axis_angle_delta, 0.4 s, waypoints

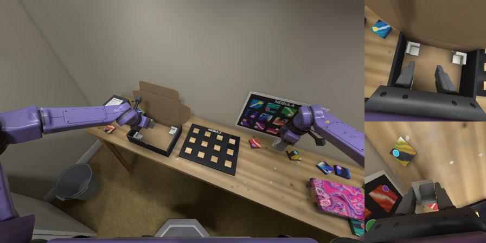R 486 -483 77, 0 1 -100, -77 64 0, 45. L 593 182 104, 47 -19 -86, -38 -93 0, 49. Base. Head 0 50. Camera 128 -1 680, 64 0 -77, 0 -100 0

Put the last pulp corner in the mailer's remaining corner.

right position: -3.6 8.1 3.3; rotation: 0.16 -0.02 0.99 29.1; gripper: 4.1
left position: -7.1 5.3 0.6; rotation: -0.07 -0.44 0.89 16.8
base: 0.0 0.0 0.0
